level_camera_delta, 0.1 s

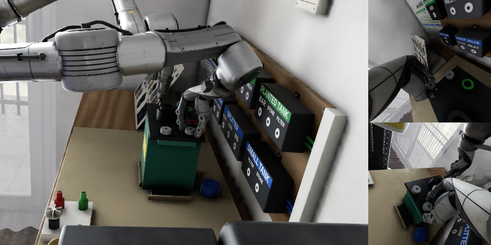R 75 398 864, 1 100 1, -61 0 79, 34, tips 14 26 134, 26 76 135, 6 76 135, -11 44 71. L -14 374 1047, 0 100 0, -4 0 -100, 19, tips 15 -31 134, 26 -66 135, 7 -66 135, -11 -47 60. Base. Camera 623, 6 40 91, 99 -14 0

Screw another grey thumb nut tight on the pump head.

R500500500500500500499t500501500i499500500m500500500r500500499 L500504501500500500485t502482495i498508497m500510496r500500500 B500500500
